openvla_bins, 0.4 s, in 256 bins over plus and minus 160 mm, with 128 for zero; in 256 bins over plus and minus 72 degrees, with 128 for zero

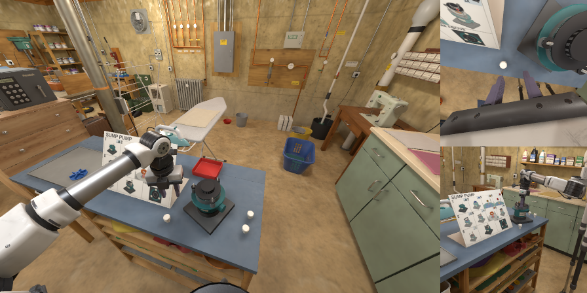R -184 175 548, 0 81 58, 99 -6 9, 40. Base. Camera 629, 0 -82 -57

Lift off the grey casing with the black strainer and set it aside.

193 97 134 127 115 118 244 128 128 128
